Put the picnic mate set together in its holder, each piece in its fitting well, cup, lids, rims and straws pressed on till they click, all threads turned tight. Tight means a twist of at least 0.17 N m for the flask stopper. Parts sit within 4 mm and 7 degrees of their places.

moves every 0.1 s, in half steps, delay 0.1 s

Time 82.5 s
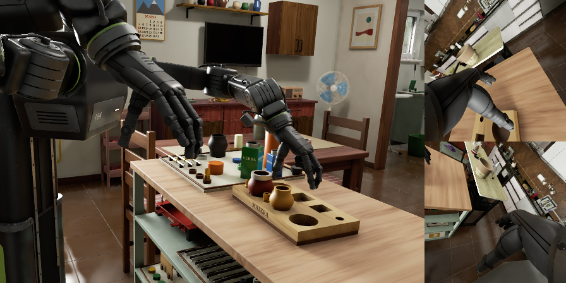C512 R483528366500600501595500470081t513490603i518589604m503590605r489590602l476588586e387495358 L546564454501600500422501562080t513510603i520412605m505411605r492466556l482467550e506517544

L467492658502486502500
L467494660502486502500
L467494660502486502500e437488635
L467494660500488502500e427484629
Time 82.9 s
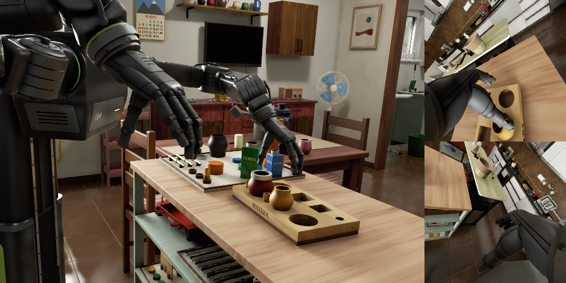C512 R483528366500600501595500470081t513490603i518589604m503590605r489590602l476588586e387495358 L542563474501600500418501557080t513510603i520412605m505411605r492466556l482467550e501517561

L467494658500488502500
L467496658500486502500
L469496658502486502500
L469496658502486500500
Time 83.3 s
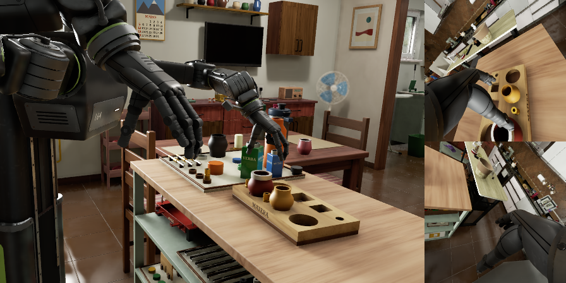C512 R483528366500600501595500470081t513490603i518589604m503590605r489590602l476588586e387495358 L538563498500600499414501551080t513510603i520412605m505411605r492466556l482467550e489515581

L469496658502486500500
L467496658500486500500
L467496658500486502500
L467498658500486502500
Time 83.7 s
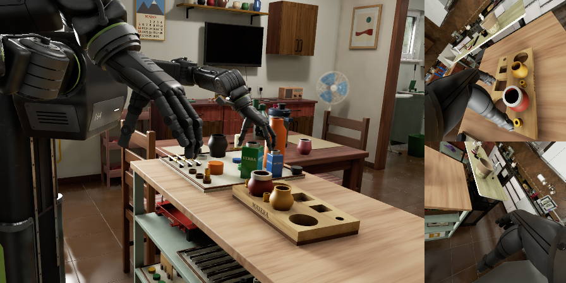C512 R483528366500600501595500470081t513490603i518589604m503590605r489590602l476588586e387495358 L534562522501600500411501545080t513510603i520412605m505411605r492466556l482467550e472514596

L469498656500486502500
L469498656502488500500
L469496656502488500500
L469496656502486500500
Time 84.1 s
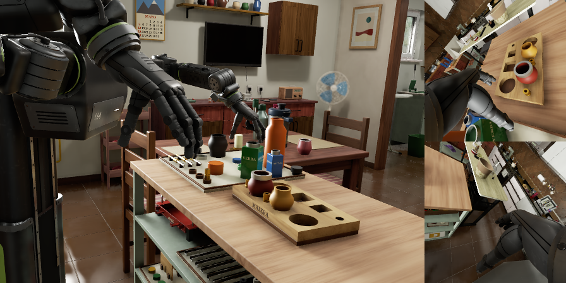C512 R483528366500600500595500470081t513490603i518589604m503590605r489590602l476588586e387495358 L529562545500600499408500538080t513510603i520412605m505411605r492466556l482467550e453511605

L469496656500486500500
L469498656500486500500e407488511
L467498656500486500500e415494505
L469498656502486500500
